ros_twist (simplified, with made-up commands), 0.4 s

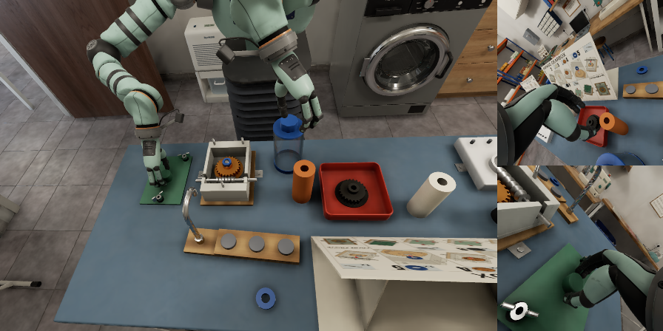R 530 -296 24, 0 0 -100, 100 -4 0, 40, tips 12 12 105, 18 66 106, 3 65 105. L 577 51 253, 0 0 -100, -73 -68 0, 37, tips 12 -15 105, 18 -64 105, 3 -64 105. Base. Camera 940 7 601, -59 -9 -80, -2 99 -10

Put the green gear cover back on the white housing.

right_twist: {linear: {x: 0.002, y: 0.003, z: -0.017}, angular: {x: 0.00, y: 0.00, z: -0.02}}
right_gripper: {position: 0.041}
right_thumb: {thumb_x: 0.000, thumb_y: 0.000, thumb_z: 0.000}
right_index: {index_x: 0.000, index_y: 0.000, index_z: 0.000}
right_middle: {middle_x: 0.000, middle_y: 0.004, middle_z: 0.000}
left_twist: {linear: {x: 0.000, y: 0.000, z: 0.000}, angular: {x: 0.00, y: 0.00, z: 0.00}}
left_gripper: {position: 0.037}
left_thumb: {thumb_x: 0.000, thumb_y: 0.000, thumb_z: 0.000}
left_index: {index_x: 0.000, index_y: 0.000, index_z: 0.000}
left_middle: {middle_x: 0.000, middle_y: 0.000, middle_z: 0.000}
cmd_vel: {linear: {x: 0.000, y: 0.000}, angular: {z: 0.000}}
